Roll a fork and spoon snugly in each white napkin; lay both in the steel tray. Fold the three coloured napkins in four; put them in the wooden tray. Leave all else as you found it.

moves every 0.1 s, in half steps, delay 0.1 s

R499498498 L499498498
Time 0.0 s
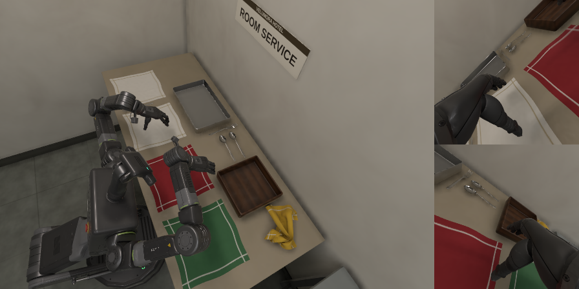C556 R500734372500600500595500531096t515488623i521606624m504606625r487607622l472604602e497697287 L440735436500600500405500469096t515512623i521394624m504394625r487393622l472396602e361732460

hold
Li501500500r500511501l500502501
L499496496i502500500m501500500r500542494l502524507
Li502500500m502500500r502563467l506554496
Lr503551448l507561468
Ll505539455
Ll501511465
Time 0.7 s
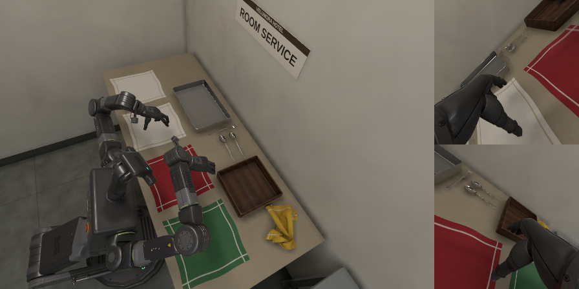C556 R500734372500600500595500531096t515488623i521606624m504606625r487607622l472604602e497697288 L440735436500600500405500469096t515512623i523394624m506394625r489457591l477450598e361732460

Ll500499484
Li501502501r500499495l500499494
L506498498t500494501i501509501m500506500l501500497
L518498499t500489501i500514501m500512500
L534498501500498500500t500489501i500512500m500512500r500500499
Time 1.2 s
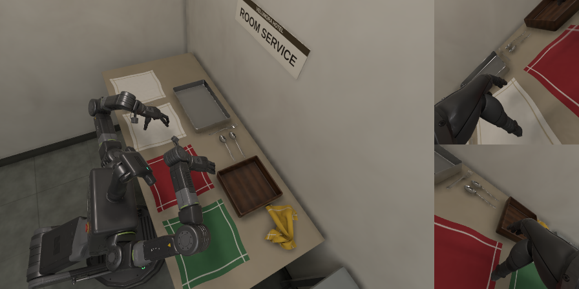C556 R500734372500600500595500531096t515488623i521606624m504606625r487607622l472604602e497697288 L441735436500600500405500469096t515511623i524398625m506395625r490460567l479461561e361731460

L546498502t500488500i500510500m500512500
L558498501t500487500i500511500m500512500
L568498500501498498500t500487500i500512500m500512500
L575500500499496498500t500487500i500511500m500512500
L577500500499496498500t500489500i500512500m500512500
